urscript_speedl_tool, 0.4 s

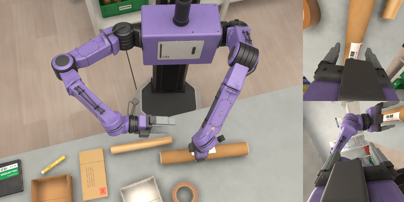R 62 1070 342, 98 19 2, -19 98 0, 94. L 196 1301 293, -2 100 0, -11 0 99, 80. Base. Camera 1377, 0 92 38, 100 0 0

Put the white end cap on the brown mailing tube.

speedl(in_tool([0.000, 0.000, 0.000, 0.00, 0.00, 0.00]), a=5) # right
rq_move(0) # right
speedl(in_tool([0.003, 0.000, -0.173, 0.01, 0.00, 0.00]), a=5) # left
rq_move(0) # left
set_base([0.000, 0.000, 0.000])
